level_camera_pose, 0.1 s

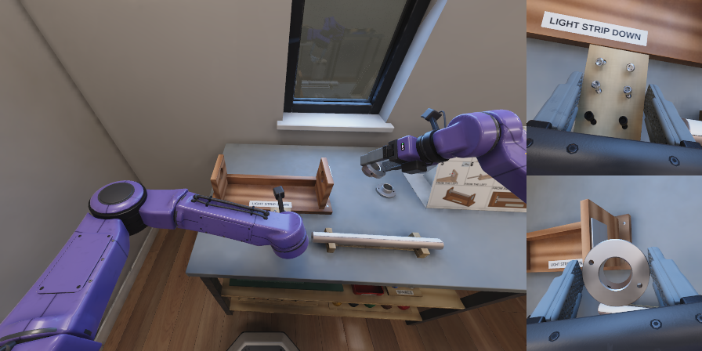R 317 353 401, -33 79 52, 94 34 7, 71. L 56 525 326, 4 77 64, 100 0 -6, 68. Base. Head 0 45. Camera 606, 0 71 71, 100 0 0
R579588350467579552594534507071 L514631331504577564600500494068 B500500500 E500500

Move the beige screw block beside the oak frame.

R584590350477575562597514520061 L520639330504577564600500494057
